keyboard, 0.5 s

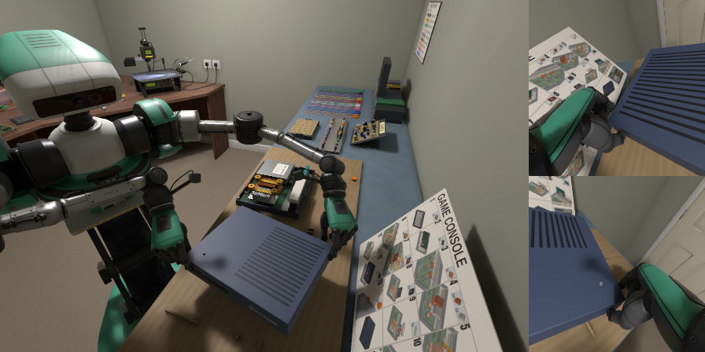R -194 538 430, 27 96 -6, 22 -13 -97, 18, tips 13 24 124, 14 70 125, 7 45 63, -10 42 56, -22 41 51. L 155 539 460, -19 96 -20, -25 15 96, 17, tips 11 -27 124, 14 -72 125, 6 -45 62, -10 -43 56, -22 -42 51. Base. Camera 644, -1 55 83, 100 1 0

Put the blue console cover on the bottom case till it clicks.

R> x15 L> x15 B -39 94 -11.1
